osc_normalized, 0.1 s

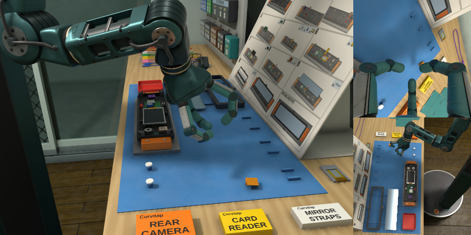R 438 120 86, 52 13 -85, 70 -64 33, 35, tips 0 -26 137, 22 13 136, -22 13 136. Base. Camera 594 -423 370, -37 83 -41, 92 40 -2

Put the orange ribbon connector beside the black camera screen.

[0.035, -0.018, -0.020, 0.043, 0.100, -0.161, 0.52, 0.000, 0.000, 0.000, 0.000, 0.000, 0.000, 0.000, 0.000, 0.000, 0.000, 0.000, 0.000]
